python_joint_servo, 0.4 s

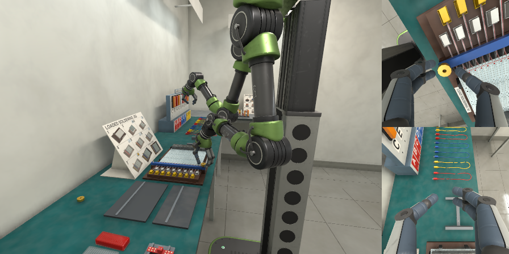R joints 35 10 127 1 -86 126, 449 -564 310, -1 -62 -78, -100 -7 7, 27, tips 0 -23 146, 12 21 146, -12 21 146. L joints -58 -21 121 -19 -65 -149, 269 -22 65, 0 0 -100, 86 -50 0, 37, tips 0 28 145, 12 -26 146, -12 -26 146. Torso joints 689. Base. Camera 141 905 481, 20 -95 -24, -98 -20 0
right.servo_j([0.610, 0.170, 2.211, 0.009, -1.507, 2.192])
right.gripper.move(0.027)
right.move_thumb(0.000, -0.023, 0.146)
right.move_index(0.012, 0.021, 0.146)
right.move_middle(-0.012, 0.021, 0.146)
left.servo_j([-1.016, -0.372, 2.113, -0.338, -1.128, -2.603])
left.gripper.move(0.037)
left.move_thumb(0.000, 0.028, 0.145)
left.move_index(0.012, -0.026, 0.146)
left.move_middle(-0.012, -0.026, 0.146)
torso.move(0.689)
base.move(0.000, 0.000, 0.000)

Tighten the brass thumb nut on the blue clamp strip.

left.gripper.move(0.116)
left.move_thumb(0.000, 0.070, 0.146)
left.move_index(0.012, -0.069, 0.147)
left.move_middle(-0.012, -0.068, 0.147)
